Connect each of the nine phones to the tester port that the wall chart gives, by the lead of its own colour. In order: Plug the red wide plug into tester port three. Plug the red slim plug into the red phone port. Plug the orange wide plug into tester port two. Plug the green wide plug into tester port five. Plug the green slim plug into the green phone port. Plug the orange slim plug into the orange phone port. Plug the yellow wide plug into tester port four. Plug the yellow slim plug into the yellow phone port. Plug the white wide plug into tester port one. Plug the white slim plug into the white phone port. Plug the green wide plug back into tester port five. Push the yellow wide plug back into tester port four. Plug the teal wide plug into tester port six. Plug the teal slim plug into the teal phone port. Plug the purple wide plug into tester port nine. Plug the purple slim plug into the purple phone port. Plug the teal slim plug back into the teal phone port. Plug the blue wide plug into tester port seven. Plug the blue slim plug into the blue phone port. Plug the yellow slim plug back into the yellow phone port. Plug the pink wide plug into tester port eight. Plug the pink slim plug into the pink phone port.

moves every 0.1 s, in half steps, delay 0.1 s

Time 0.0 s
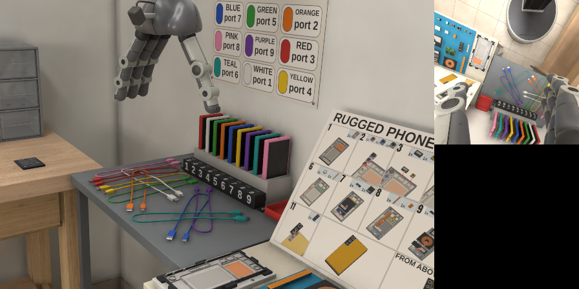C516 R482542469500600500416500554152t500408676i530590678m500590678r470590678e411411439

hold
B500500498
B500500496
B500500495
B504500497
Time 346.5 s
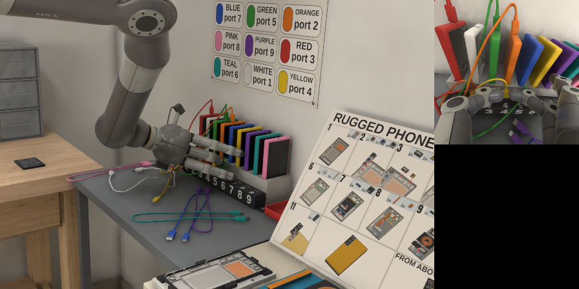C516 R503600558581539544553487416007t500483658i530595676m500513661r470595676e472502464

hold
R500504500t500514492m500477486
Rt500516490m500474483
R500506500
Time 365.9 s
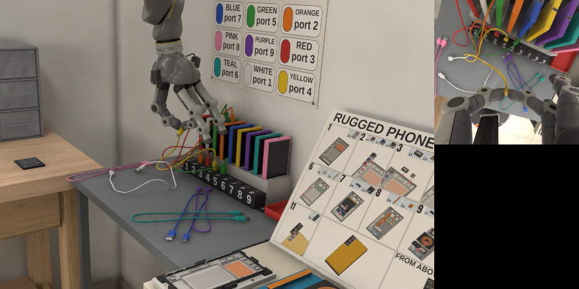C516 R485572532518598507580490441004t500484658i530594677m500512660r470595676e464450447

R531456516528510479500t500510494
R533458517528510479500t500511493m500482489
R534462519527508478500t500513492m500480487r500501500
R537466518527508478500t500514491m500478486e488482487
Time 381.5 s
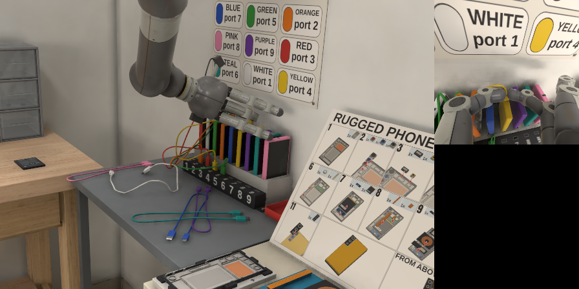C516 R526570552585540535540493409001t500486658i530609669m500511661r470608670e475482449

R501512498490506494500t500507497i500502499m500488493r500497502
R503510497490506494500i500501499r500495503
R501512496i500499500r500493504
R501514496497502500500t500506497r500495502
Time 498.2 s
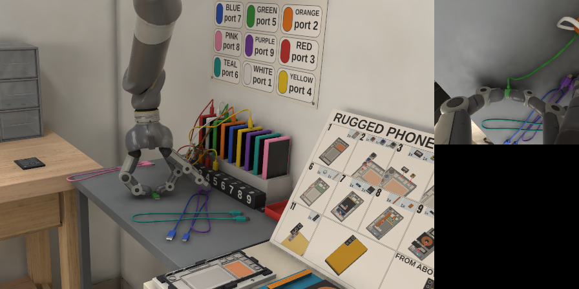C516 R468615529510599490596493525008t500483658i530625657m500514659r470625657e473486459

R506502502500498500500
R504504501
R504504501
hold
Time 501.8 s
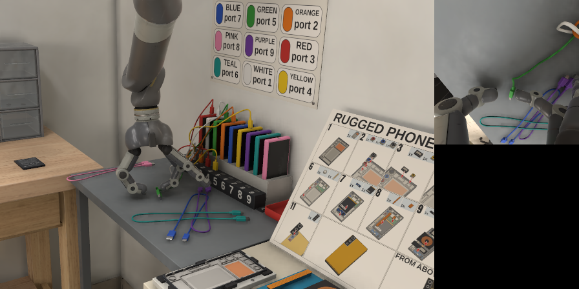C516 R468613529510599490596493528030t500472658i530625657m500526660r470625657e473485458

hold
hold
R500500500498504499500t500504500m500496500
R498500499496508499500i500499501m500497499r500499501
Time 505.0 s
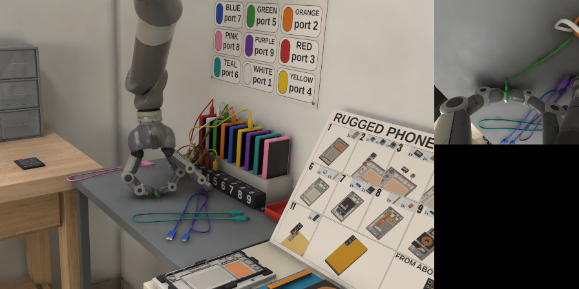C516 R469615530510599488597493525008t500483657i530624657m500514660r470623658e472486461

Rt500495500m500505500
Rm500506500
hold
Rm500502499
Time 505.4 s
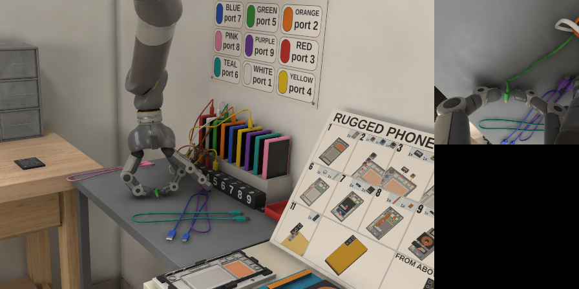C516 R469615530510599488597493525018t500478658i530624657m500519661r470624657e472486461

hold
R500498500
R499492502500504500500
R497484503502506501500
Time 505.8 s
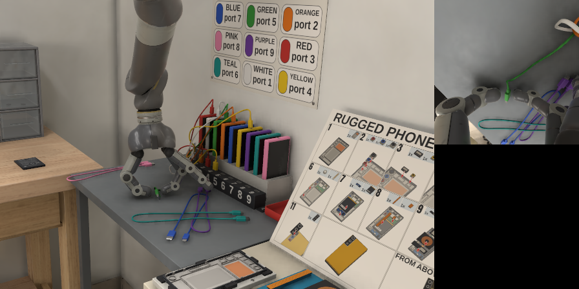C516 R469615530510599488597493525021t500477658i530624657m500521660r470624657e472486461

R502480504500506503500
R506482505499508502500
R510488506499508502500
R512492505499508502500
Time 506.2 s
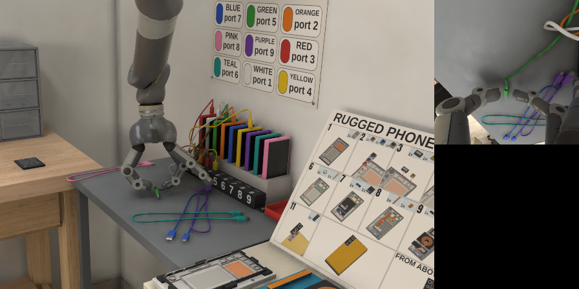C516 R470612531509599488598494520021t500477658i530624657m500521660r470624657e472484461

R509496502
hold
hold
hold
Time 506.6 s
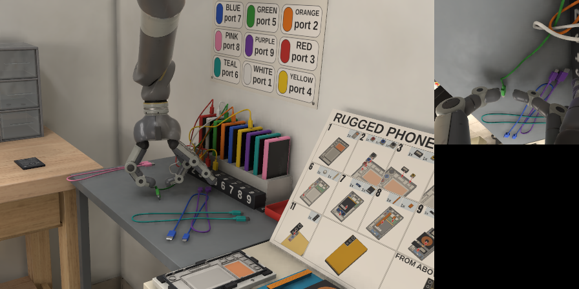C516 R472611532508599487599495516021t500477658i530624657m500521660r470624657e472484461

hold
hold
R508500497e503504490
R514500493503498500500e507510482
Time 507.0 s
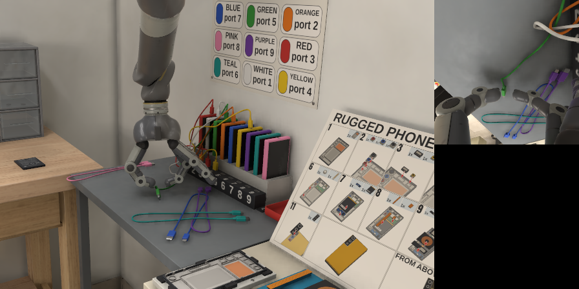C516 R471611532508599487599495516021t500477658i530624657m500521660r470624657e472484461

R516500493
R518500494
R515502495502498501500
R514502493
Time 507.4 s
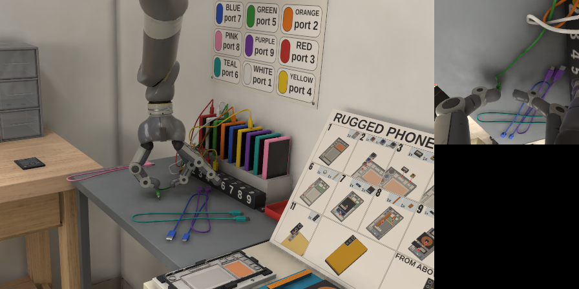C516 R475611530508599488598494517021t500477658i530624657m500521660r470624657e473485458

R507504495
R498506499i500498502
R496508499500500500500
R494506498i500498502
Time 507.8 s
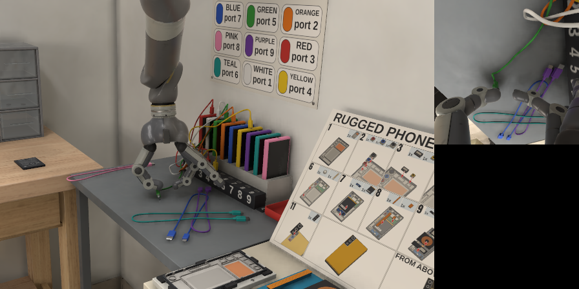C516 R476611529508599489598494518021t500477658i530625656m500521660r470624657e473485457

R491506498i500498502
R490506499
R490506499i500498503
R491506498
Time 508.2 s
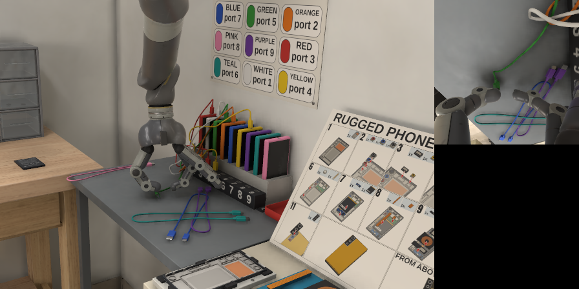C516 R475612529508599489598494518021t500477658i530627654m500521660r470624657e473485457

Rt500499501i500497503
Ri500499501
R500502500
hold
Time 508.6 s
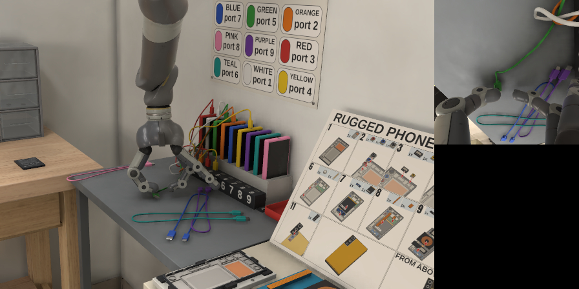C516 R474613529508599489598495518021t500477658i530624658m500521660r470624657e473486457

hold
hold
R497500503498496499500
R493502505497494500500
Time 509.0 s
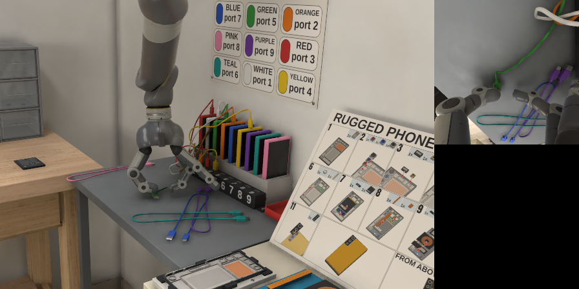C516 R474613529507599489598495518021t500476658i530625657m500521660r470624657e473486457

R492502506496494499500
R492502506496494499500
R495502503498494499500
R496504502498496499500
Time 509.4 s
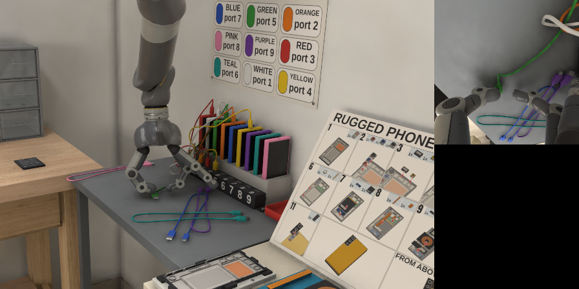C516 R472613530509599487597495523021t500476658i530625657m500521660r470624657e473486460

R497506500
R497506500
hold
R500502500
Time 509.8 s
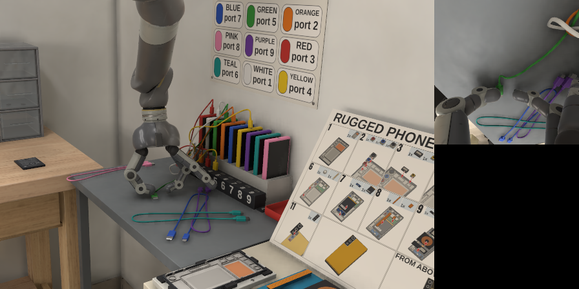C516 R472614530509599486597494525021t500477658i530625657m500521660r470624657e472487461

hold
hold
R499502502
R496500502
R495500503
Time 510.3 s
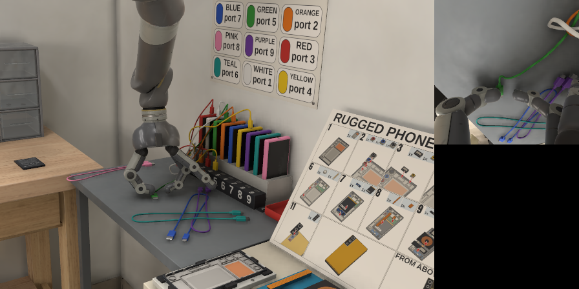C516 R471614530509599486597494525021t500477658i530625657m500521660r470624657e472487461

R495500503
hold
R497502500
hold
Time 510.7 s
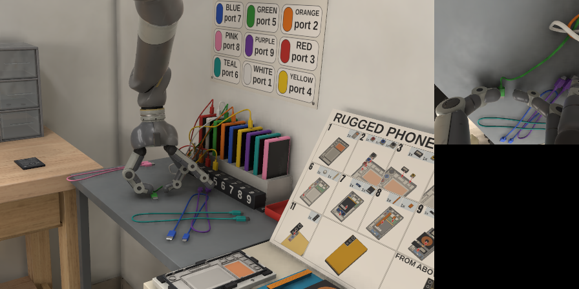C516 R470614531509599486597494525021t500477658i530625657m500521660r470624657e472487462

hold
hold
R487504494t500504500m500496500
R475506492m500495500
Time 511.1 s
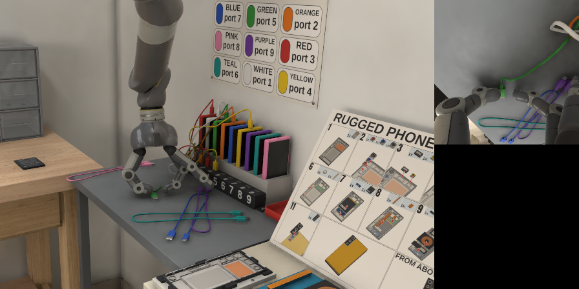C516 R470615531509599486597494524021t500477657i530625657m500521660r470624657e472487462

R481504494t500504501
Rt500503500m500495500
Rt500503500m500495500
Rt500503500m500495500
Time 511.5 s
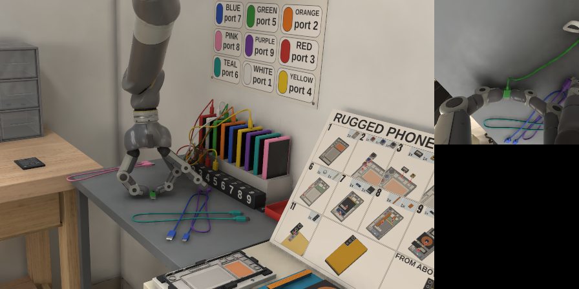C516 R467615530509599486597494525010t500482658i530625657m500515660r470624657e472486463

Rt500504500m500495500
Rt500500499m500497498
Rt500503497i500497503m500493495r500495504
R500502500493502496500t500504496i500492507m500491494r500493506
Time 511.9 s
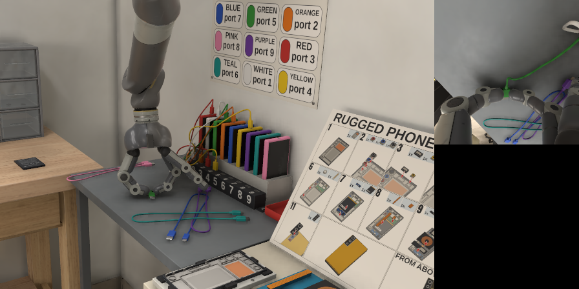C516 R467615530509599486597494525008t500482658i530625657m500514661r470624657e472486463

R499502502485504493500t500504497i500491508m500493496r500492506
R496502505477504490500t500503498i500491507m500495497r500492506e476510561
R497502503474504488500i500490507r500492506
R499504502478504492500i500492506m500496498r500492505
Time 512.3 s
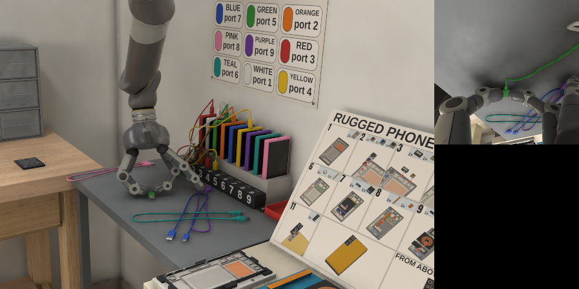C516 R467615530515595474597491523008t500482658i530619662m500513660r470615665e469486471

R499504502484504494500t500502499i500492506r500492505
Ri500492506r500492505
R500504497496502502500m500497498r500494504
R500504497i500493505r500495503
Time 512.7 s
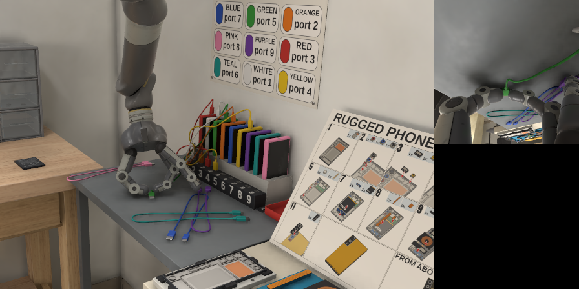C516 R467615531520592465597488522008t500482658i530617664m500513660r470605671e464487480

Ri500494504r500498501
Rt500503499i500495504m500495498r500501499
Rt500506497i500494504m500490495r500503499
Rt500510495i500493505m500484491r500501500
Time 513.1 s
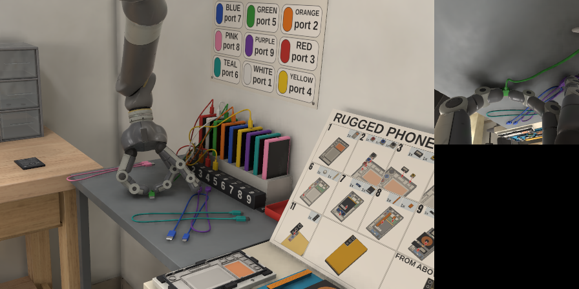C516 R467615530520592465597487521008t500482658i530617664m500513660r470603672e464487481

Rt500511494m500484490r500496502
Rt500512494i500492506m500482490
Rt500512493r500495503
R498502496r500495502
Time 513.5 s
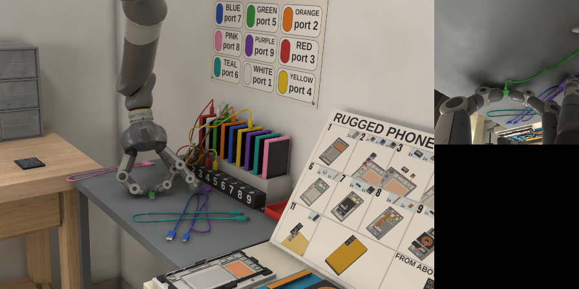C516 R467615531520592465597487521007t500482658i530617664m500513660r470600674e464487481

R498492496m500482489r500495502
R500480497
R501474498
R500474500i500497502
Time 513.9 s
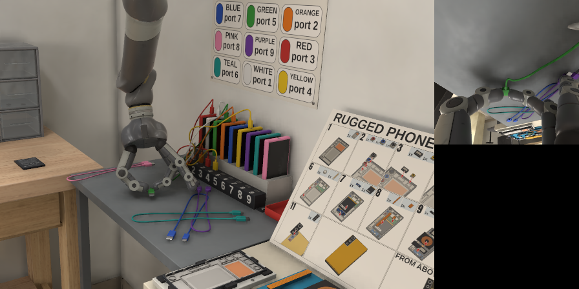C516 R467612530519592465597488521007t500482658i530610669m500513660r470595676e464485480

R500484500499500502500
R500496500
hold
Ri500498501
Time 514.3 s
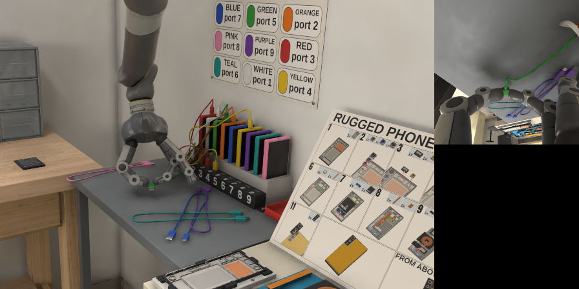C516 R467609530518592464597489521007t500482658i530608670m500513660r470595676e464483479

hold
hold
Ri500497502
hold
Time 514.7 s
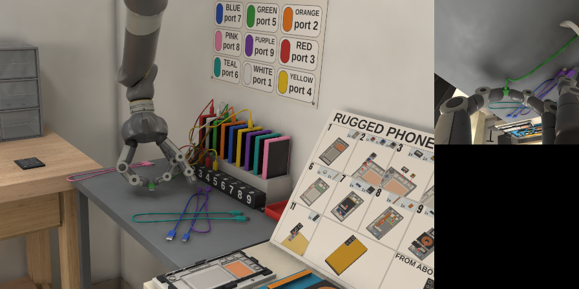C516 R467609530518592464597489521007t500482658i530606671m500513660r470595676e464483479

hold
R503494500504504501500i500500499
R507484501511508502500
R514476499519514503500i500499500
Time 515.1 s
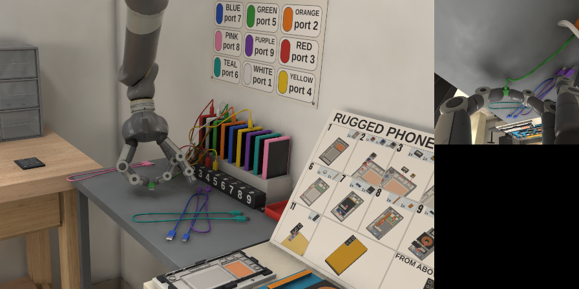C516 R467609530517593466598489519007t500482658i530603673m500513660r470595676e464483479

R518470500524518502500i500495502
R520470501527520502500i500493503
R521472503529520504500
R521478503530522499500i500496502e519482432
